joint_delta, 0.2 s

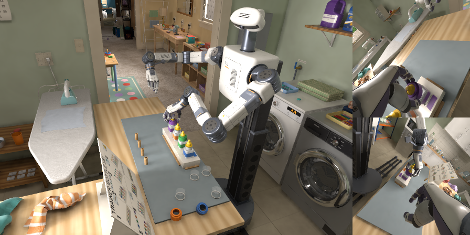R joints 33 71 -29 94 111 -88 -76, 450 -386 227, 0 1 -100, 0 100 1, 16, tips 15 25 124, 15 69 126, 6 43 74, -10 40 66, -22 39 59. L joints 53 7 -85 108 20 -87 68, 411 -129 129, 0 -1 -100, -90 43 0, 46, tips 15 -14 125, 24 -74 126, 6 -76 125, -10 -40 66, -21 -38 59. Torso joints 830. Base. Camera 850 1027 866, -32 -80 -50, -94 35 4

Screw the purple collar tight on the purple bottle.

R500500500501499500501499t500500500i500500500m500500500r500500500l500500499 L500500500500501500499483t501484498i499505499m500507498r500500497l501499498
